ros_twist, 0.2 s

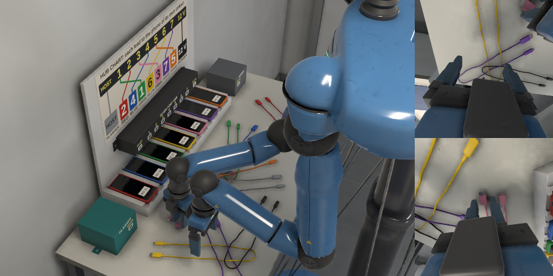R 455 113 804, 0 0 -100, 97 -25 0, 29. L 330 202 887, 0 0 -100, 0 -100 0, 94. Base. Camera -89 1055 2106, 33 -68 -66, -90 -44 1

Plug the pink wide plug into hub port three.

right_twist: {linear: {x: -0.002, y: -0.002, z: -0.043}, angular: {x: 0.00, y: 0.00, z: 0.00}}
right_gripper: {position: 0.029}
left_twist: {linear: {x: 0.000, y: 0.000, z: 0.000}, angular: {x: 0.00, y: 0.00, z: 0.00}}
left_gripper: {position: 0.094}
cmd_vel: {linear: {x: 0.000, y: 0.000}, angular: {z: 0.00}}
